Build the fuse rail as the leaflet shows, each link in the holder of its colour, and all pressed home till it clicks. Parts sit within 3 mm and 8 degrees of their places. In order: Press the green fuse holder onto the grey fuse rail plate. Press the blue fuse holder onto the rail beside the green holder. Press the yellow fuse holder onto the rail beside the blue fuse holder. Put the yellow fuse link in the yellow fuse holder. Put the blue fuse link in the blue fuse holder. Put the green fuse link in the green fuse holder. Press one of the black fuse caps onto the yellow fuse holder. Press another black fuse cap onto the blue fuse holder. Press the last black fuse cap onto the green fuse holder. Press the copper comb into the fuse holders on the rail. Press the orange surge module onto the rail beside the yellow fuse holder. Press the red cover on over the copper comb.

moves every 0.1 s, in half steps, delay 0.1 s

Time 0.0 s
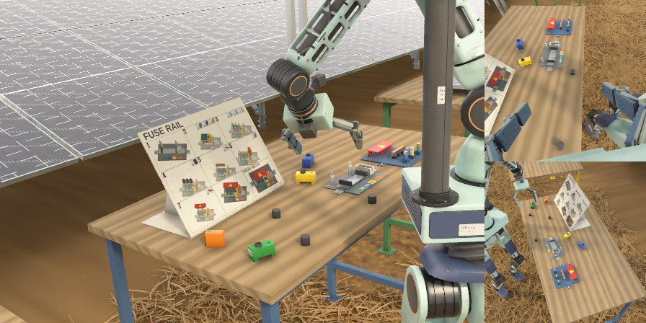C520 R544611571535574558592486462138e585502545

hold
B500500503
B502501510
B504501520
B506502531
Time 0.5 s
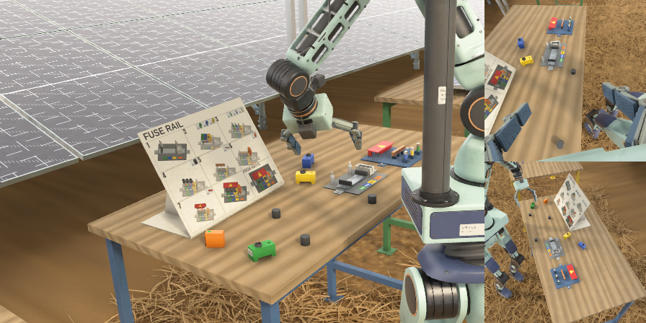C520 R543611570534574559592486464138e584502545

B507503541
B508504549
B510504557
B511504564
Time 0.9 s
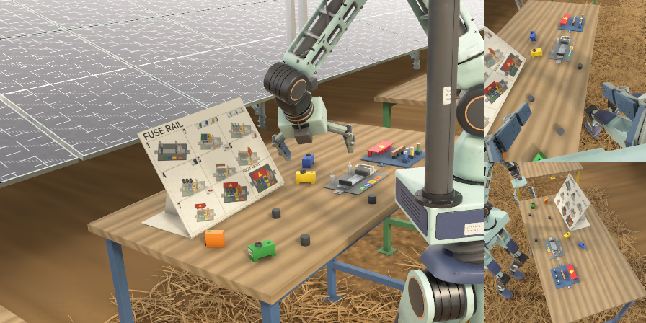C520 R536611563526573563596486476138e581502543

B512505570
B513505573
B513506576
B513506578
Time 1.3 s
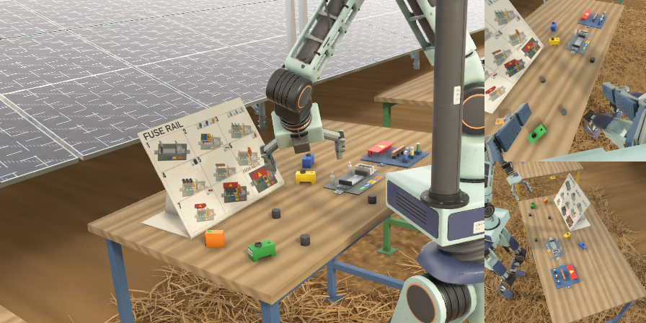C520 R527611549512573567599486498138e575502539

B514506580
B514505578
B513506577
B512506572
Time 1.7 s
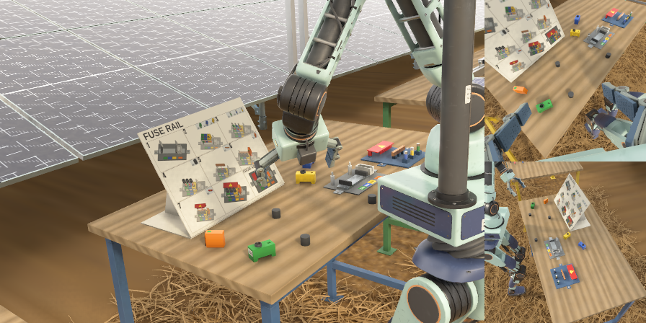C520 R521611532495573568597486522138e570502534

B512505567
B511504560
B509503554
B508503546
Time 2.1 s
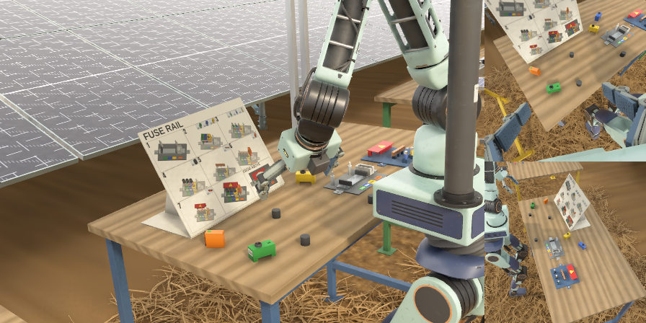C520 R519611518483573566591486538138e566502528

B506503538
B505502528
B503501517
B501500507
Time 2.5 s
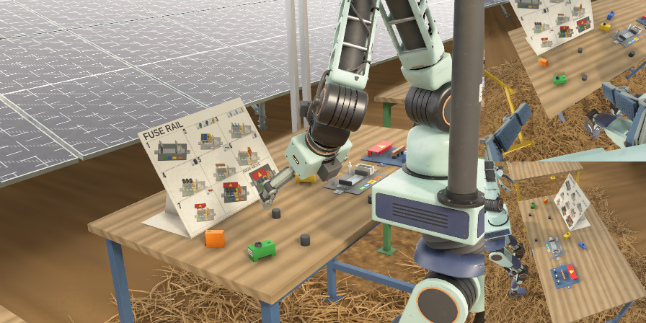C520 R519611508475573563586486550138e565502524

hold
hold
hold
R498504506496516499460
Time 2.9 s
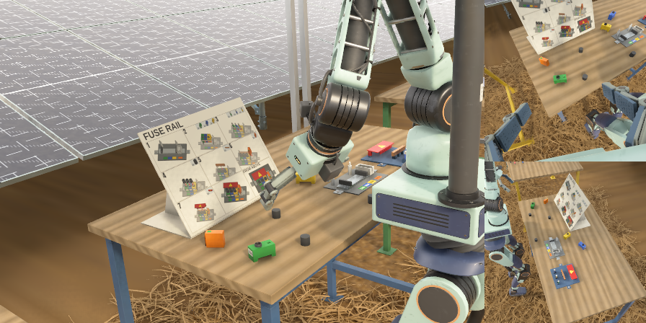C520 R519611508475573563585486550138e565502524

R495506513491536498460
R490510520488554499460
R489512524486564499460
R489514524484570500460
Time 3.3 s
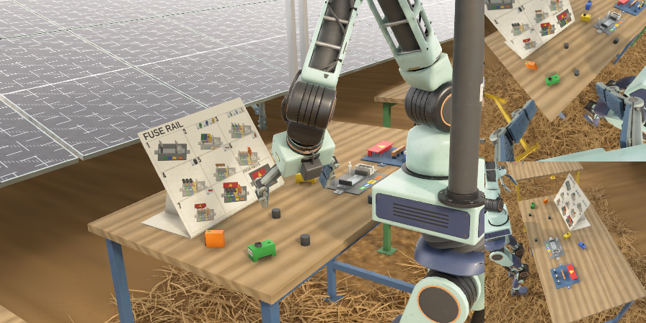C520 R518612511495578562597488523113e561503525

R489514524483570502500
R487516523485570503500
R487514523487570507500
R487514523487570510500
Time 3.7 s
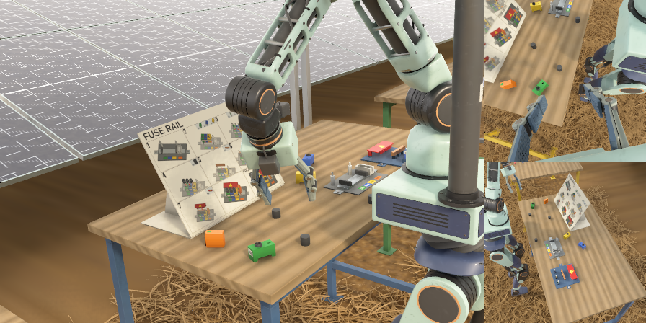C520 R515615516521584550597489478080e554506531

R487514523487568510500
R487516526489570511500
R486516524492570514500
R486516522493568515500
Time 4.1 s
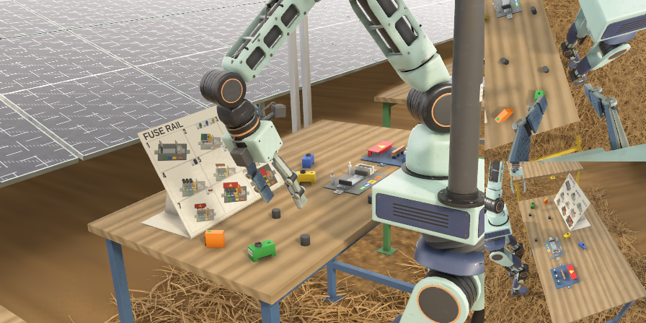C520 R512619522535591523568492427080e552506538

R486516522495568516500
R486518524498570516500
R486518524499570517500
R484518523501570518500
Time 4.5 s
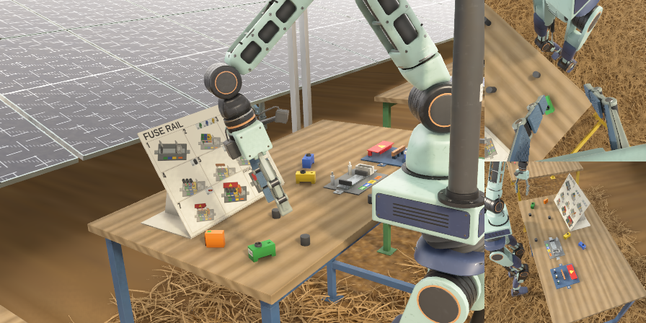C520 R509623527530595502522495403080e555504543

R484518523502570517500
R485520526505570514500
R485524526507568513500
R484524523510568513500
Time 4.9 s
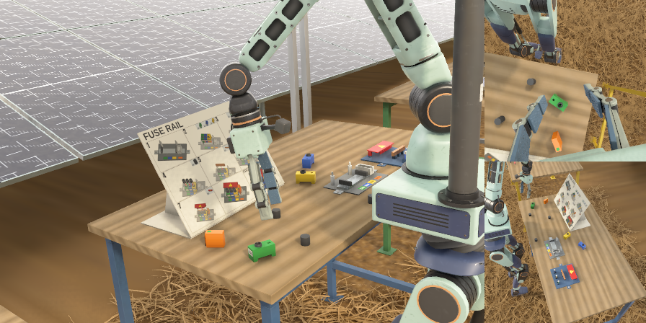C520 R505627533517598491469497405080e560502546

R484526523513570513500
R485532526514568511500
R486538524513566510500
R488546521512556507500
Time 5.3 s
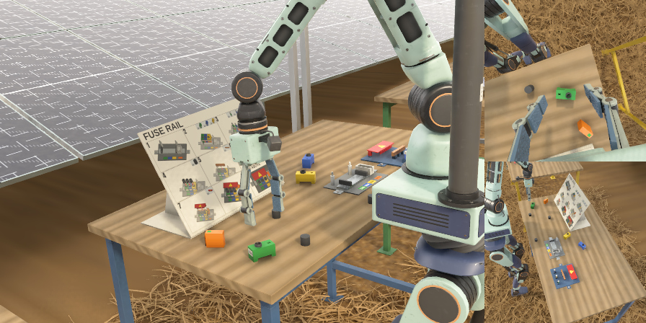C520 R502634538504600495426499433080e561501544

R492552517509540505500
R494544508506522502500
R499530502502508501500
R500514500
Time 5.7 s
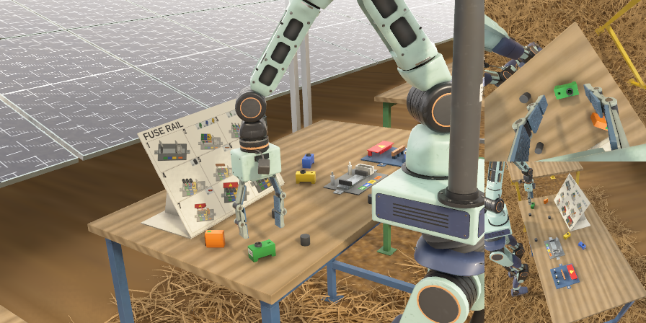C520 R500644541501600500411501454080e555504541

R502504501
hold
hold
R495518506500502500500
R493538512
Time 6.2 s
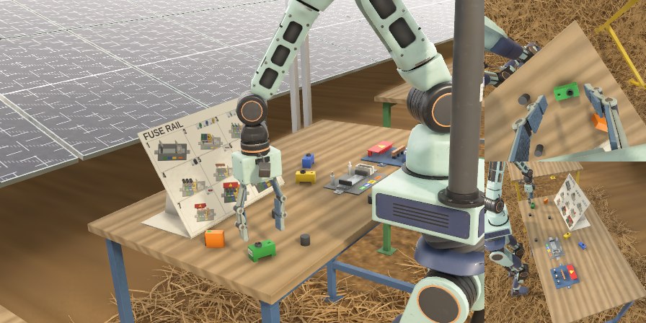C520 R500645541500600500411500455080e554505541

R493546509502502501500
R498542503
R500532500500500500500
R500520500
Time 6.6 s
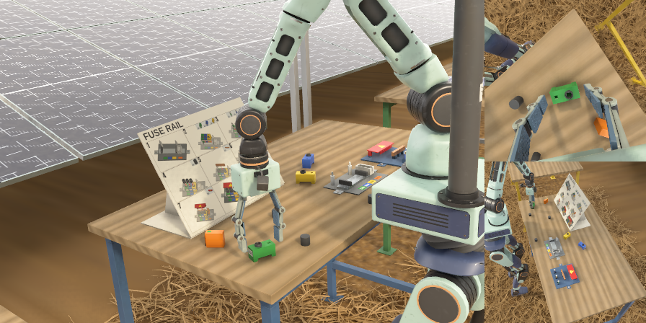C520 R499654543500600501410500456080e547510541

R499510502
R500502500
hold
hold
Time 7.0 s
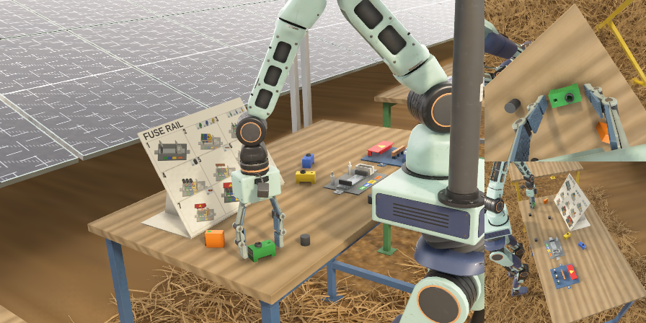C520 R499656543500600500410500456080e544511541

R500500500500500500460
R500500500500500500460
R500500500500500500460
R500500500500500500460
R500500500500500500460
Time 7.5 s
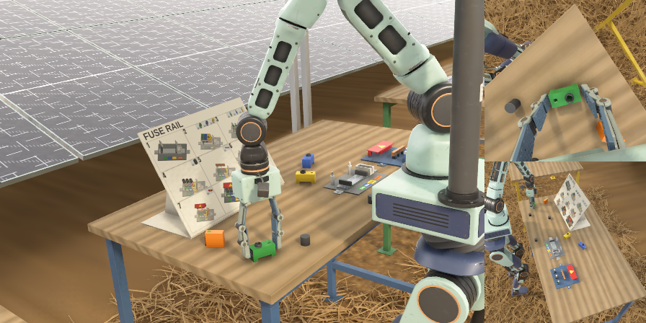C520 R499656543500600500410500456062e544511541

R500500500500500500490
R500500500500500500490
R500500500500500500490
hold
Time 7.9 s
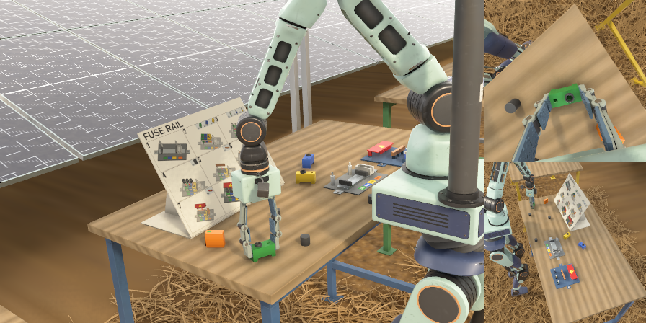C520 R499656543500600500410500456057e544511541

hold
R503476502500498500500
R507454511500494500500
R524444534500480500500
R543448559500466500500
R553460575500458500500
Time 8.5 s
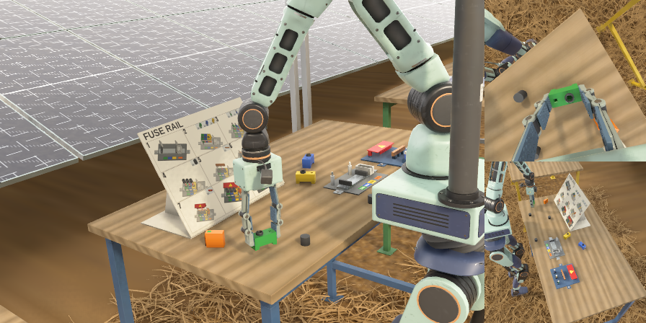C520 R502648546500600500414500449057e552506544

R558472581501454498500
R557480583501452498500
R559484584501450498500
R559486584501450498500
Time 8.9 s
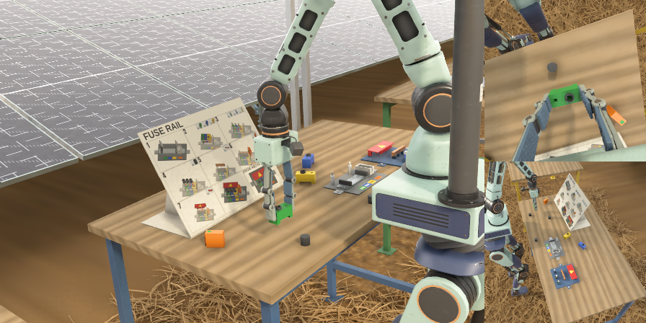C520 R514641563499600500436500424057e564500553

R557488583501450498500
R560492585501450498500
R560492585500450500500
R559494584501450498500
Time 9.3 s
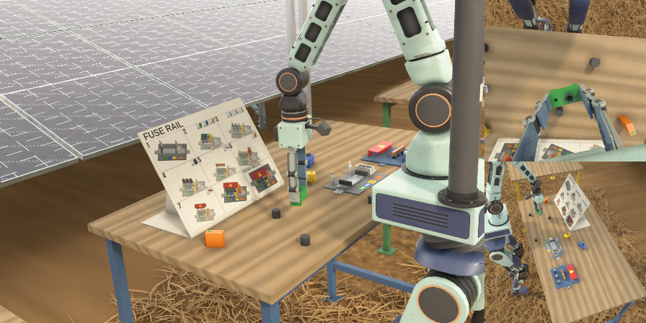C520 R525639580499600500464500407057e573498560

R559494584501450498500
R559496584501450498500
R559496584503450500500
R560498585503450500500
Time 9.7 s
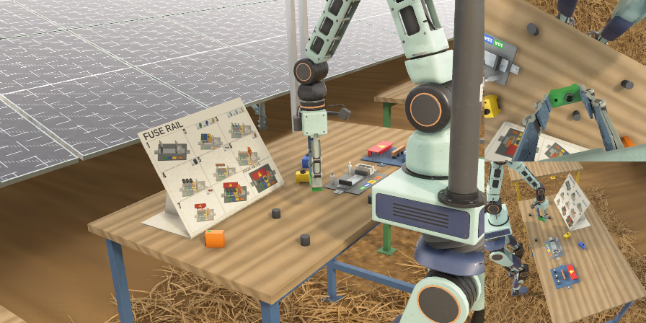C520 R540638601500600500506500400057e580497567

R559500584501450498500
R560502585501448498500
R559504584503450500500
R557506583502452501500
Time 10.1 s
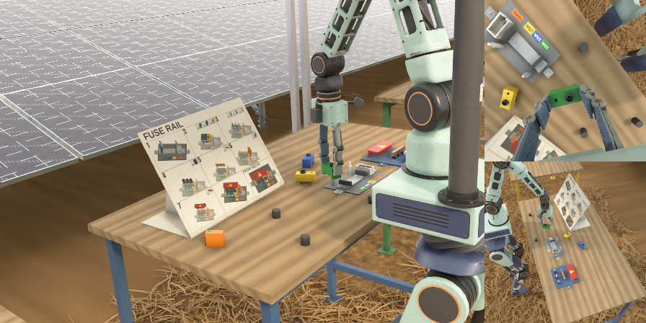C520 R553638620500600500543500410057e585499575

R555510579501454498500
R547518567501460498500
R535524550503470500500
R521524529503482500500e501516528
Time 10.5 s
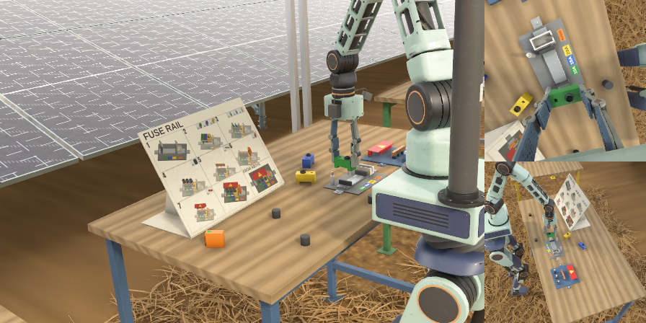C520 R565640636500600500570500429057e590503586

R509522512e492510517
R500512503500498500500
hold
hold
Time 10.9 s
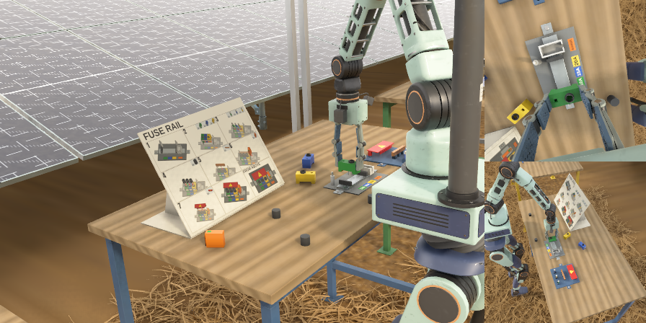C520 R568645641500600500576500435057e590506591

hold
R498502503
R498506506
R498508506
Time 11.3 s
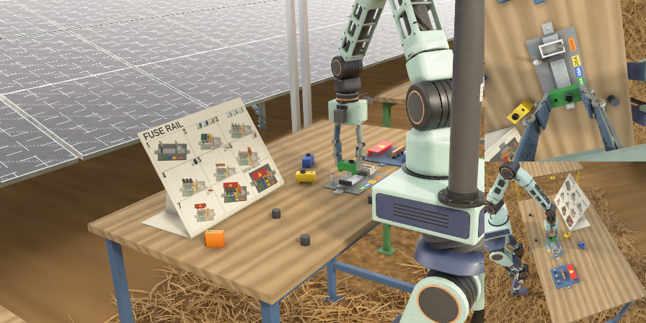C520 R567645641500600500576500435057e590506591

R499510502
R500514500
R501520498
R498524499
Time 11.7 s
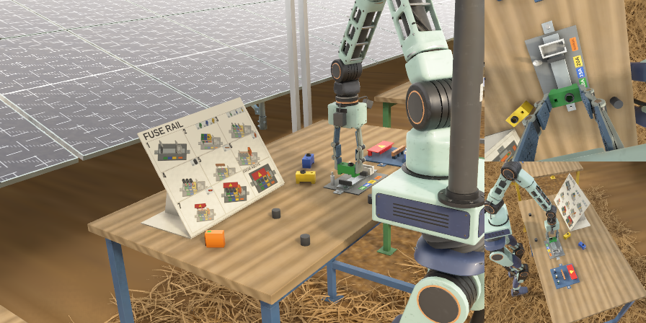C520 R567648641500600500576500435057e589507593

R498528499
R498528499
R498528499
R500528497
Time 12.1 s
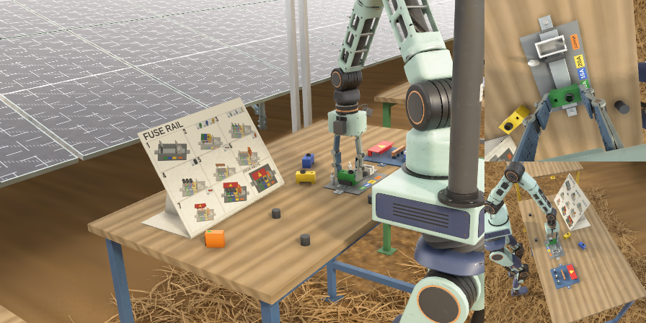C520 R567654641500600500576500435057e588510597

R498530499
R500532500
R500528500
R500528500500498500500
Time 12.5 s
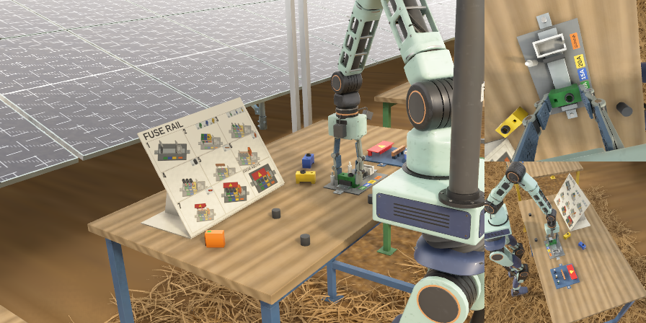C520 R567655641500600500576500435057e587511599

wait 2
R500512500
R498498499
R498496499
hold
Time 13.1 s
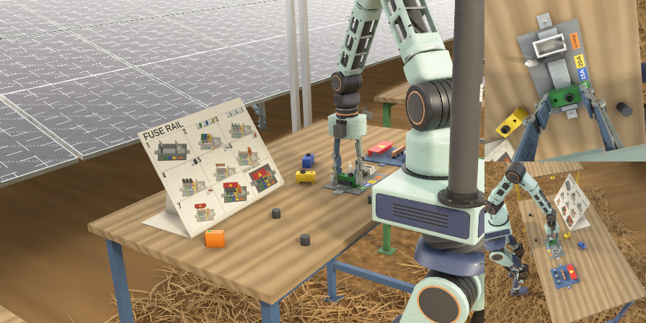C520 R567655641500600500576500435057e587511598

hold
R500498500500498500510
hold
hold
R500500500
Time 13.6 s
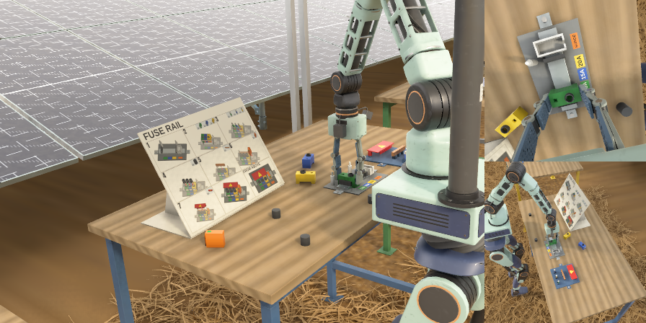C520 R567655641500600500576500435064e587511598

hold
hold
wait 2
R500478500
R498454506500504500513
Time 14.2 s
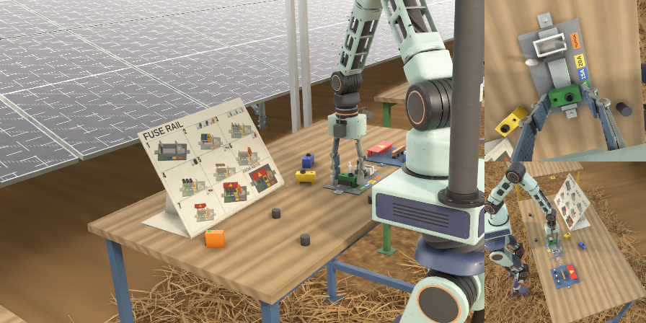C520 R567655641500600500577500436067e587511598

R489442527500518500500
R475444554500534500500
R464458576499548502500
R461476586497556500500
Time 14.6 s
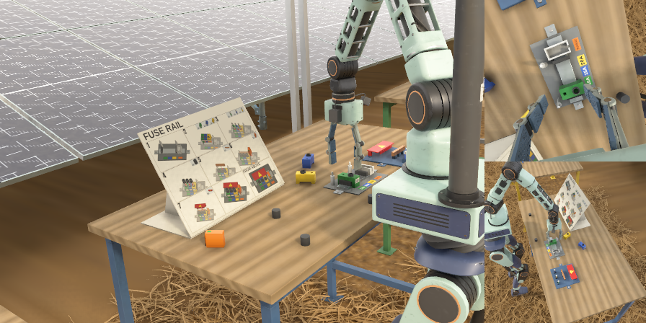C520 R564644647500600501567500426080e587508594

R457486591498558499500
R456492592501558498500
R457496591503558500500
R459498595502560501500
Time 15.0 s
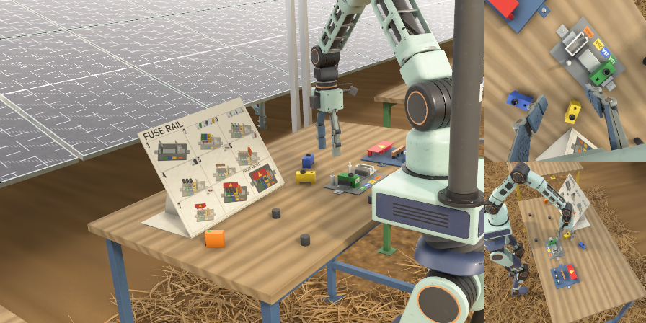C520 R555639666501600499530499405080e580516602

R458502592502558501500
R459506588502556501500
R465512574503546500500
R476518557503536500500
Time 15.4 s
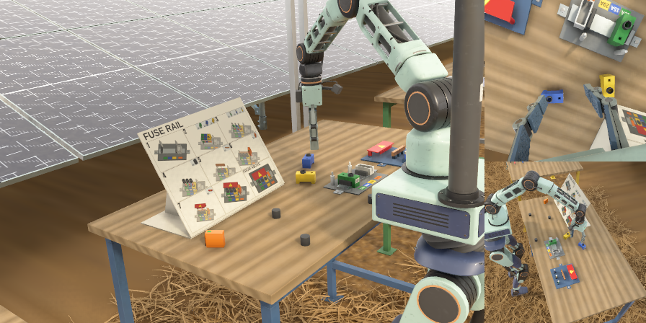C520 R546640686500600499486499401080e572530612

R486520534503522502500
R493520515
R499512504
R499504502501500498500
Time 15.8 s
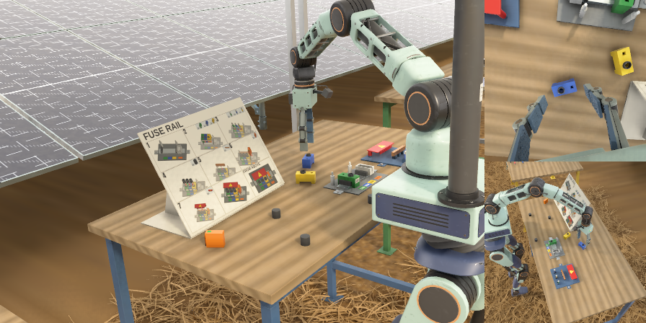C520 R542644694500600500469500405080e568540617

R500500500
hold
R500502500
R503520500
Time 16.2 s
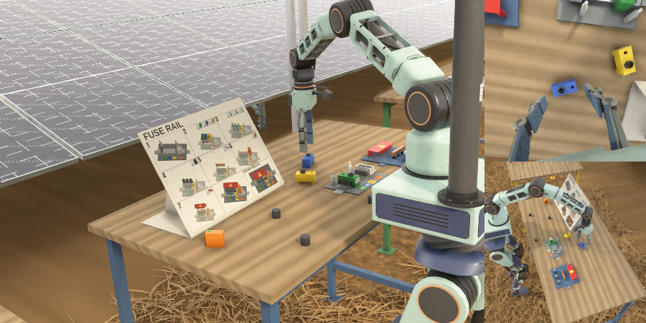C520 R542644694501600500468500405080e568540618

R503540500500500503500
R503548500
R502542501
R500532500
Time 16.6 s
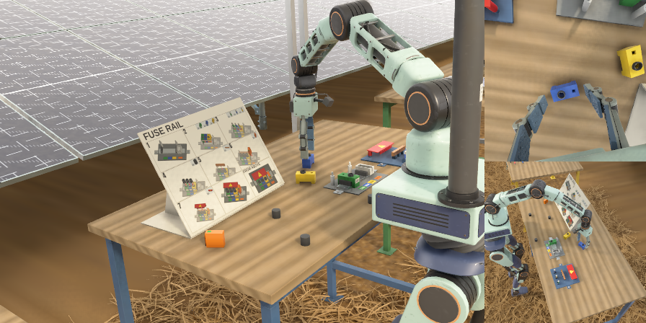C520 R543651694499600500469500405080e568543619

R500520500
hold
R500502500
hold
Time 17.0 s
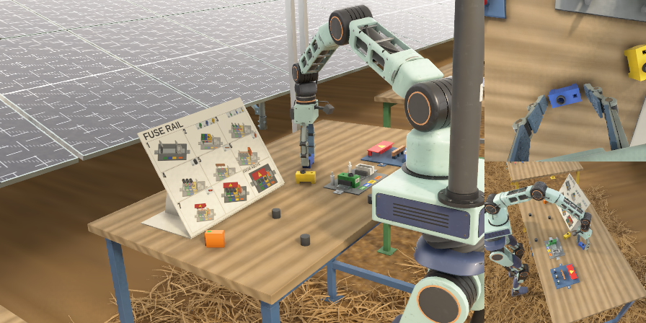C520 R543656694499600500469500405080e568545620

hold
R500500500500500500460
R500500500500500500460
R502500501500500500460
R502500501500500500460
R500500500500500500460
